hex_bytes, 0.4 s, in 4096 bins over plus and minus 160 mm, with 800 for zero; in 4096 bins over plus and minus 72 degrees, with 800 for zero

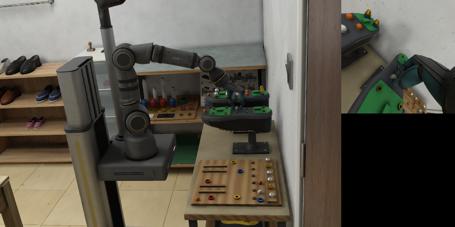R 199 605 1484, 0 100 0, 99 0 -17, 7, tips 14 26 104, 13 55 105, 6 37 54. Base. Camera 790, -4 38 92, 99 11 0

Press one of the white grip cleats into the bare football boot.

80682778E800800800FF47FA84A8007FC7BD7FF80080086C800800800
